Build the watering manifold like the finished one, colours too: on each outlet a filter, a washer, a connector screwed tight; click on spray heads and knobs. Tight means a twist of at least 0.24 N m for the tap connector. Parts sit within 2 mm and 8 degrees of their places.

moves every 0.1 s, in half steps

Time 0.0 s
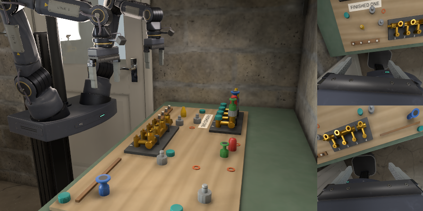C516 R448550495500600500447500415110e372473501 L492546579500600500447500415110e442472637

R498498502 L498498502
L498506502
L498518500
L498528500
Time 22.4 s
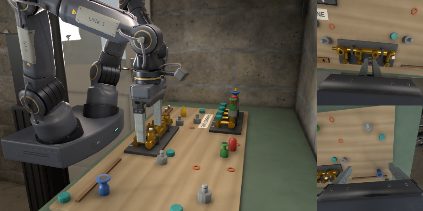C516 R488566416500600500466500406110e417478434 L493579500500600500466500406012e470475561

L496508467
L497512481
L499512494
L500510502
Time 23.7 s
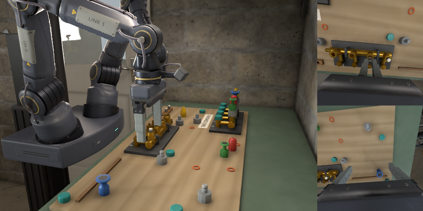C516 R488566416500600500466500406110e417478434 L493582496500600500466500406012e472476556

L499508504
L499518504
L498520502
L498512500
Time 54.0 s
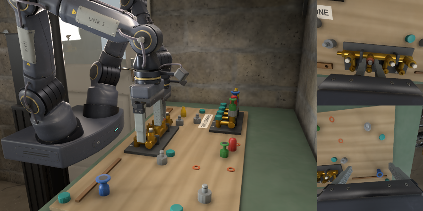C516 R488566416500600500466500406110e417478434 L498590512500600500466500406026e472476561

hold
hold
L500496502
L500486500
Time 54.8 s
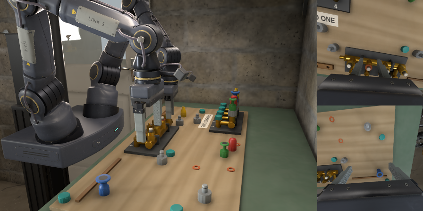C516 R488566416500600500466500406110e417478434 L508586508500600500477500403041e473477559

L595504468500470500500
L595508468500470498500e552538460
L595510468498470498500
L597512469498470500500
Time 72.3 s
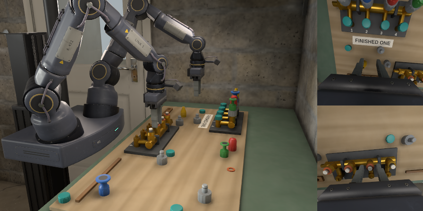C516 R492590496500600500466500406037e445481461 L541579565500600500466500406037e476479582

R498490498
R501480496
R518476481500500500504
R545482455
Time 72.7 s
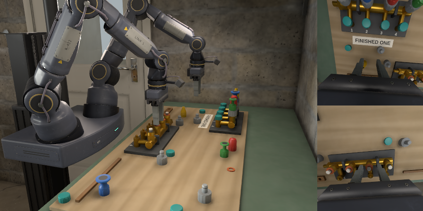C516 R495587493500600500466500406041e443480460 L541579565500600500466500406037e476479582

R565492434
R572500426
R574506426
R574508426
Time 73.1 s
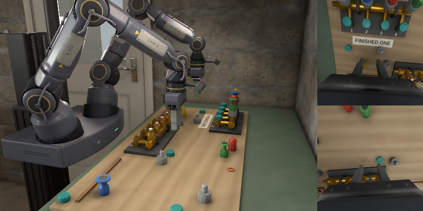C516 R512587478499600500466500406041e449485454 L541579565500600500466500406037e476479582

R577512424
R576512426500500498500
R574514426
R574516426e545560474
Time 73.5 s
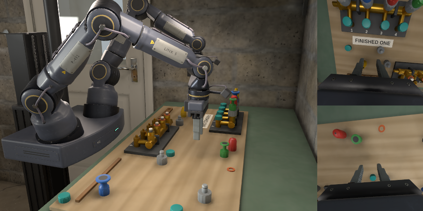C516 R528590462499600500466500406041e458495449 L541579565500600500466500406037e476479582

R574518426
R569520431
R560520440
R547518452
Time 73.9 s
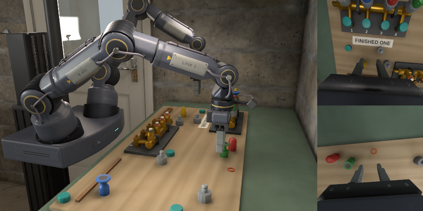C516 R543595447499600500466500406041e468509445 L541579565500600500466500406037e476479582

R537516464
R527516472
R515516482
R505514493
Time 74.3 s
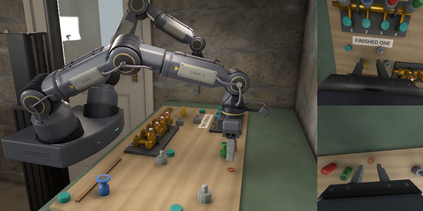C516 R548599442500600500466500406041e473518445 L541579565500600500466500406037e476479582

R500510498
R498504500
R498502500
hold
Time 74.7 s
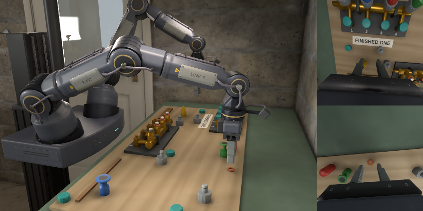C516 R549600442500600500466500406041e473519445 L541579565500600500466500406037e476479582

hold
hold
R496510499
R496524499
R496534497
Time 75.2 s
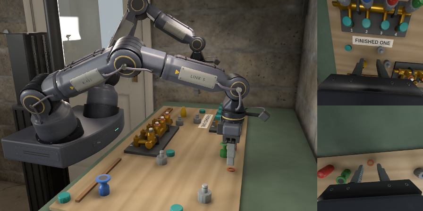C516 R548603442500600500466500406041e473520445 L541579565500600500466500406037e476479582

R498538498
R498528498
R498514500
R498502500
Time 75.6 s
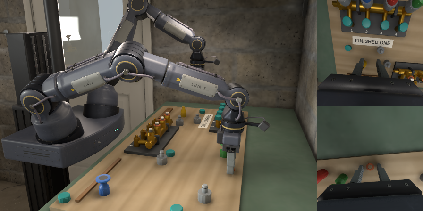C516 R549609442500600500466500406041e475523444 L541579565500600500466500406037e476479582

hold
hold
R498498500500500500479
hold
hold
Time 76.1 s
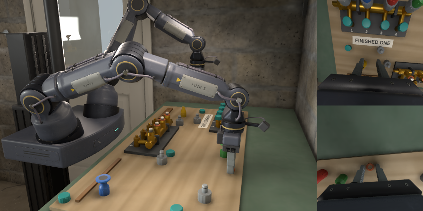C516 R549609442500600500466500406025e475524444 L541579565500600500466500406037e476479582

hold
hold
hold
R493492503
R489480506
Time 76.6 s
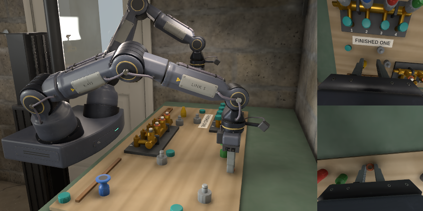C516 R548609442500600500466500406024e474523444 L541579565500600500466500406037e476479582

R473468515
R448458531
R427452544
R418454550
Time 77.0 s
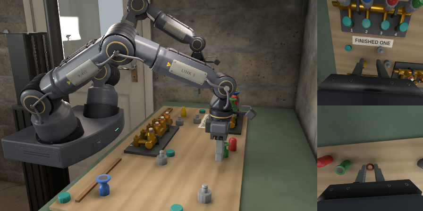C516 R538600448500600500466500406024e467508444 L541579565500600500466500406037e476479582

R416458550
R414460552
R413462554
R411462555e442444506
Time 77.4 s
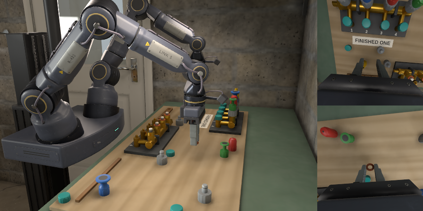C516 R520592460500600500466500406024e454492446 L541579565500600500466500406037e476479582

R411464555
R411466553
R416470552
R420474549
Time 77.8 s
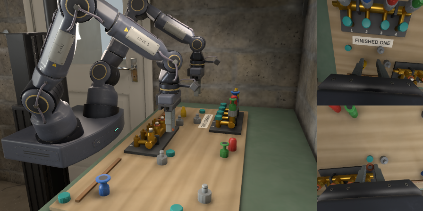C516 R502585471500600500466500406024e441481449 L541579565500600500466500406037e476479582

R429482542
R441486536
R455494526
R468502519
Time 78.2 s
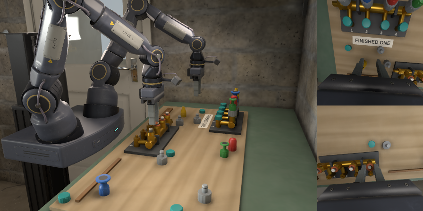C516 R489582479500600500466500406024e433477451 L541579565500600500466500406037e476479582

R482508511
R491512504
R496512501
hold
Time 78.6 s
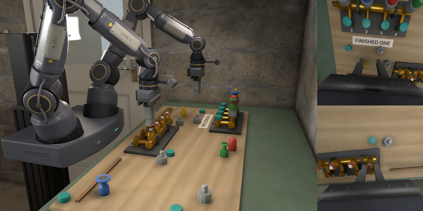C516 R487584481500600500466500406024e433477451 L541579565500600500466500406037e476479582

R498502500
hold
hold
hold
R498506498
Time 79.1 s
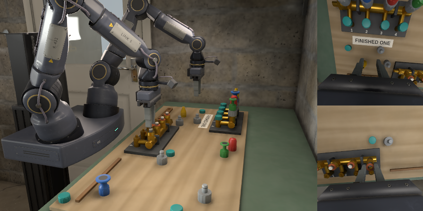C516 R487585481500600500466500406024e433477451 L541579565500600500466500406037e476479582

R498514498
R498520500
R498522500
R498516500
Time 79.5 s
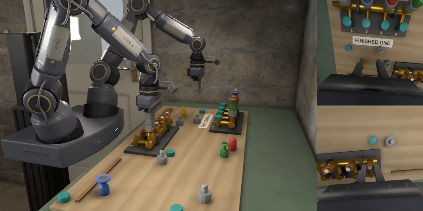C516 R487589481500600500466500406024e436478452 L541579565500600500466500406037e476479582

R498508500
R498504500
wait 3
R498498500500500500513
hold
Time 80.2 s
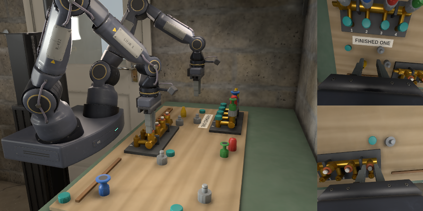C516 R487590481500600500466500406024e437478452 L541579565500600500466500406037e476479582

hold
hold
hold
hold
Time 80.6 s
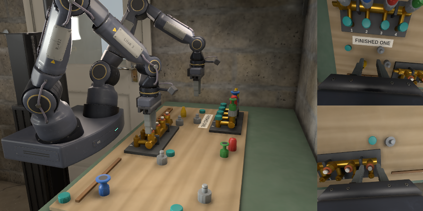C516 R487590481500600500466500406037e437478452 L541579565500600500466500406037e476479582

R498492500500498498500
R498482500500494498500
R499476492500474500500
R506476477500442500500
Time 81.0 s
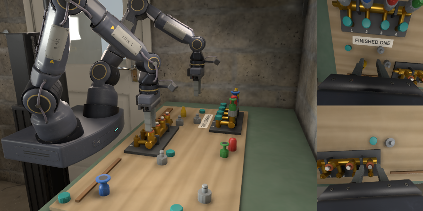C516 R487587480500600500474500403037e435478451 L541579565500600500466500406037e476479582

R512480466500418500514
R514488458500406500500
R514496458500402500500
R514500458498400500500
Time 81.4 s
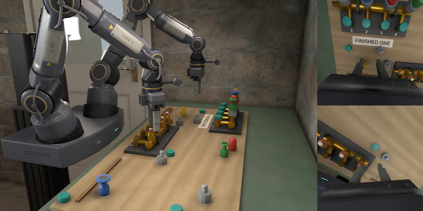C516 R490584472500600500541500409051e434480442 L541579565500600500466500406037e476479582

R514504458498402500500
R516506456500400500500
R513510460500404500500
R511510463500412500500e507526463
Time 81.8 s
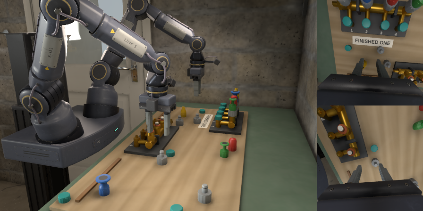C516 R494586463500600500591500459051e435484435 L541579565500600500466500406037e476479582

R510512469500424500500e506524465
R507514475500436500500
R505514483498452498500 L498498500
R504514489498462498500
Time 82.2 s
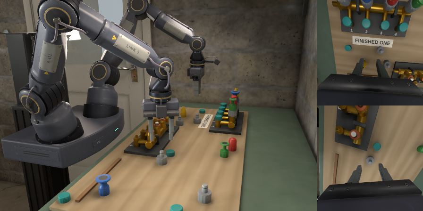C516 R496589457500600500600500507051e436488429 L541579565500600500466500406037e476479582

R501514494500476500500
R498512498500490500500
R498510500
R498506500500500500500
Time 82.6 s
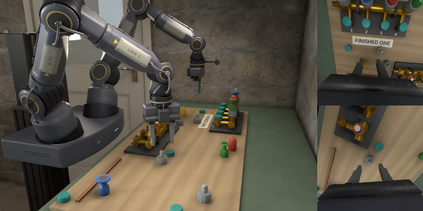C516 R496592456500600500598500518051e437490428 L541579565500600500466500406037e476479582

hold
hold
hold
R496510501
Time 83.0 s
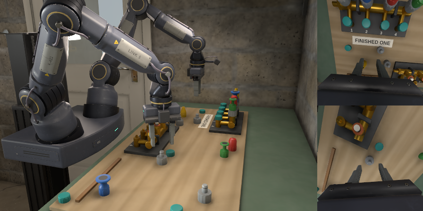C516 R496593456500600500598500518051e437490427 L541579565500600500466500406037e476479582

R494524501
R496540499
R498550500
R498552502
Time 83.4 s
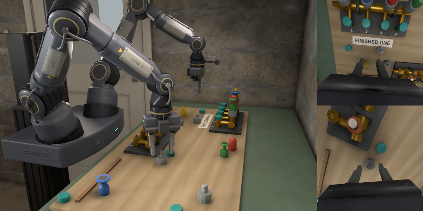C516 R496602456500600500598500518051e441493427 L541579565500600500466500406037e476479582

R496544501
R498528500
R498514500
hold
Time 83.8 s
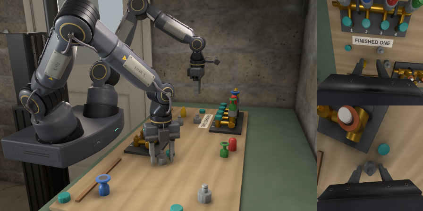C516 R496608456500600500598500518051e445496427 L541579565500600500466500406037e476479582

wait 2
R498498500500500500460
R498500500500500500460
R498500500500500500460
R498498500500500500460
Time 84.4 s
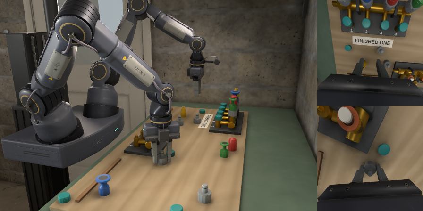C516 R496608456500600500598500518033e445497427 L541579565500600500466500406037e476479582

R498498500500500500490
R500498500500500500490
R498492502500496500490
R497480504500490498500
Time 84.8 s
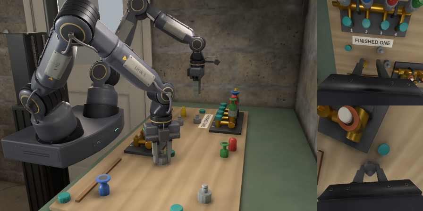C516 R496607456500600500598500519033e445496427 L541579565500600500466500406037e476479582

R496460511500472498500
R497440530500444500500
R495430548500418502500
R493434560500408500500
